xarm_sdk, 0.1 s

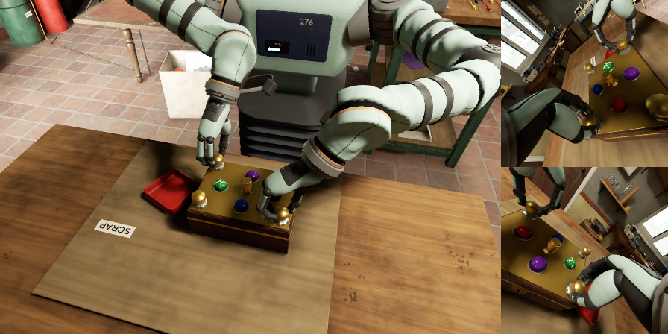R 505 -76 116, -1 0 -100, 96 -28 -1, 18, tips 13 24 104, 20 55 105, 5 55 105. L 604 74 117, 0 1 -100, -49 87 1, 17, tips 12 -24 104, 21 -53 105, 5 -55 105. Base. Camera 946 120 558, -68 -20 -70, -26 97 -2
right.set_servo_cartesian([505.0, -75.9, 116.4, -179.6, 0.2, 74.0])
right.set_gripper_position(188)
right.move_thumb(13.3, 24.3, 103.8)
right.move_index(19.6, 54.7, 104.9)
right.move_middle(5.3, 54.7, 105.0)
left.set_servo_cartesian([604.3, 73.9, 116.7, 179.3, 0.4, -150.6])
left.set_gripper_position(181)
left.move_thumb(12.5, -24.3, 104.0)
left.move_index(20.8, -53.2, 105.2)
left.move_middle(5.2, -54.9, 104.8)
base.move(0.0, 0.0, 0.0)

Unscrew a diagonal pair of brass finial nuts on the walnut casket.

right.set_servo_cartesian([505.5, -77.1, 115.9, -179.6, 0.2, 101.5])
right.set_gripper_position(30)
right.move_thumb(14.1, 37.6, 99.2)
right.move_index(18.6, 47.8, 103.0)
right.move_middle(5.4, 48.1, 102.1)
left.set_servo_cartesian([603.7, 73.5, 116.0, 179.7, 0.1, -123.1])
left.set_gripper_position(27)
left.move_thumb(14.7, -38.3, 100.0)
left.move_index(19.1, -45.3, 103.0)
left.move_middle(5.1, -47.0, 101.9)
base.move(0.1, 0.3, 0.0)
